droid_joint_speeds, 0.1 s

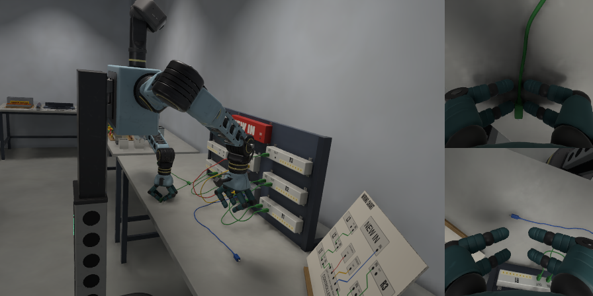R joints 42 106 -73 130 78 -58 -77, 288 -401 173, 2 1 -100, -30 95 0, 24, tips 19 -20 109, 19 20 109, -19 20 109, -19 -20 109. L joints 30 47 -95 118 29 -71 -129, 212 134 -7, -2 -1 -100, 84 -54 -1, 12, tips 19 14 109, 19 -15 109, -19 -14 109, -19 14 109. Torso joints 806. Base. Camera -184 -1214 589, 44 87 -22, 90 -43 9

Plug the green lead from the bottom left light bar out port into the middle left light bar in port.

[0.00, 0.00, 0.00, 0.00, 0.00, 0.00, 0.00, 0.78, 0.000, 0.000, 0.000, 0.000, 0.000, 0.000, 0.000, 0.000, 0.000, 0.000, 0.000, 0.000, 0.00, 0.00, 0.00, 0.00, 0.00, 0.00, 0.00, 0.96, 0.000, -0.010, -0.002, 0.000, 0.013, -0.002, 0.000, -0.013, 0.003, 0.000, 0.000, 0.000, 0.000, 0.000, 0.000, 0.00]
